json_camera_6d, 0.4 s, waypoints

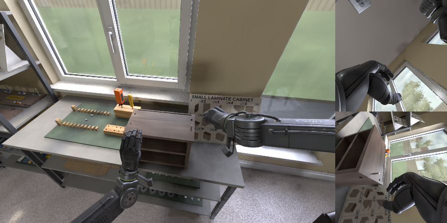R 178 46 559, 28 24 93, -74 -56 37, 21, tips 13 22 104, 20 56 105, 5 57 105, -8 33 55, -18 33 50. L -103 89 519, 15 -78 61, -4 61 79, 40, tips 13 -13 105, 18 -66 105, 3 -66 105, -10 -67 102, -23 -68 91. Base. Head 10 40. Camera 1480, 0 -77 -64
{"right": {"position": [0.178, 0.046, 0.559], "rotation": [-0.612, 0.791, -0.021, -0.740, -0.563, 0.368], "gripper": 0.021, "thumb": [0.013, 0.022, 0.104], "index": [0.020, 0.056, 0.105], "middle": [0.005, 0.057, 0.105], "ring": [-0.008, 0.033, 0.055], "little": [-0.018, 0.033, 0.050]}, "left": {"position": [-0.103, 0.089, 0.519], "rotation": [0.988, 0.143, -0.059, -0.040, 0.608, 0.793], "gripper": 0.040, "thumb": [0.013, -0.013, 0.105], "index": [0.018, -0.066, 0.105], "middle": [0.003, -0.066, 0.105], "ring": [-0.010, -0.067, 0.102], "little": [-0.023, -0.068, 0.091]}, "base": [0.000, 0.000, 0.000], "head": [0.174, 0.696]}

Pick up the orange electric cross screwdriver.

{"right": {"position": [0.178, 0.045, 0.559], "rotation": [-0.612, 0.791, -0.021, -0.740, -0.562, 0.369], "gripper": 0.021, "thumb": [0.013, 0.022, 0.104], "index": [0.020, 0.056, 0.105], "middle": [0.005, 0.056, 0.105], "ring": [-0.008, 0.034, 0.054], "little": [-0.018, 0.033, 0.050]}, "left": {"position": [-0.103, 0.089, 0.520], "rotation": [0.988, 0.143, -0.060, -0.040, 0.608, 0.793], "gripper": 0.040, "thumb": [0.013, -0.014, 0.104], "index": [0.018, -0.066, 0.105], "middle": [0.003, -0.066, 0.105], "ring": [-0.011, -0.066, 0.102], "little": [-0.023, -0.068, 0.091]}, "base": [0.020, 0.078, 0.002], "head": [0.174, 0.697]}
